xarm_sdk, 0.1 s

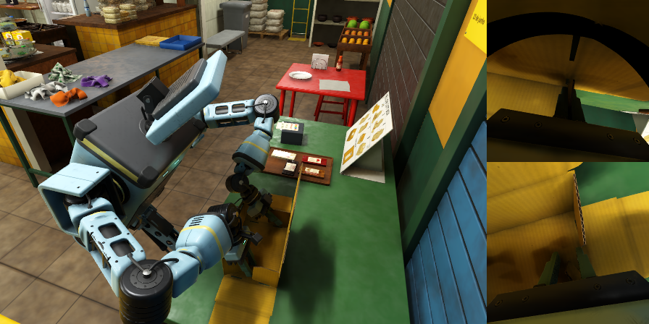R 488 -120 23, 42 -1 -91, 3 -100 2, 32. L 524 96 26, 77 0 -64, 0 100 0, 3. Base. Camera 643 -661 810, -26 78 -57, 94 33 1
right.set_servo_cartesian([487.6, -119.9, 23.2, 178.7, -24.8, 2.2])
right.set_gripper_position(244)
left.set_servo_cartesian([524.4, 95.7, 26.1, 179.9, 50.5, 179.7])
left.set_gripper_position(20)
base.move(0.0, 0.0, 0.0)

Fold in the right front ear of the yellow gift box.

right.set_servo_cartesian([488.5, -120.9, 19.7, 178.9, -25.2, 1.8])
left.set_servo_cartesian([525.3, 95.0, 26.6, 179.5, 50.7, 179.3])
left.set_gripper_position(0)
